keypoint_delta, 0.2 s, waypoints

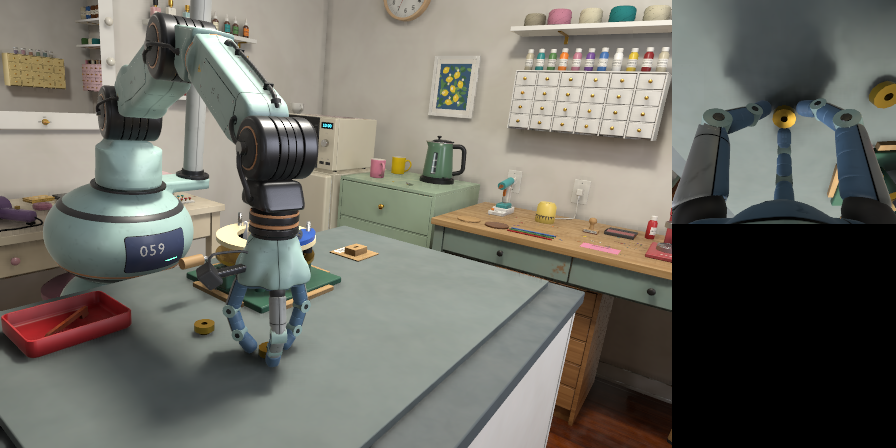R -64 305 539, 0 100 -1, -29 1 96, 34, tips 0 -25 146, 22 13 146, -21 13 146. Base. Camera 334, 2 25 97, 100 -7 0

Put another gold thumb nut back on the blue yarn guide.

R500500500497500510503500490t500508500i493496500m506496500 B500500500
